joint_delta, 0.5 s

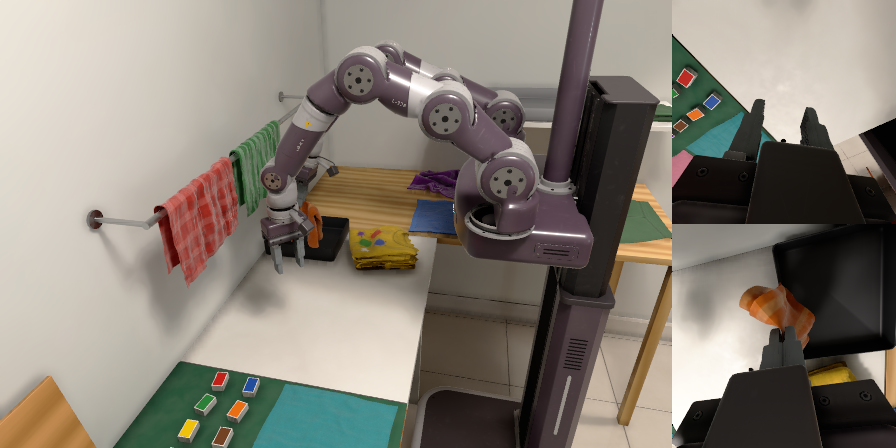R joints -4 66 -14 88 6 26 0, 610 -137 959, 25 7 -97, -1 -100 -7, 4. L joints 3 46 9 90 0 35 -48, 510 209 971, 0 0 -100, -71 -70 1, 43. Torso joints 799. Base. Camera 128 1053 1565, 26 -84 -48, -96 -27 -5

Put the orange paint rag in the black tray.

R543554503439592510385502 B500500500
